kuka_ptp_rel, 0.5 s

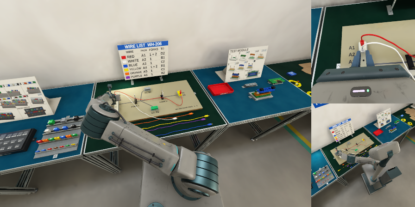R joints -74 66 -41 80 30 11 23, 592 499 913, 65 16 -74, 24 -97 0, 15. Torso joints 599. Base. Camera -1 153 1604, 62 2 -78, 3 -100 0

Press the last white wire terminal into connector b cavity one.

PTP_REL {A1 -3.70, A2 -4.76, A3 -1.93, A4 5.50, A5 -0.91, A6 0.60, A7 -0.12}
GRIP(22.3)
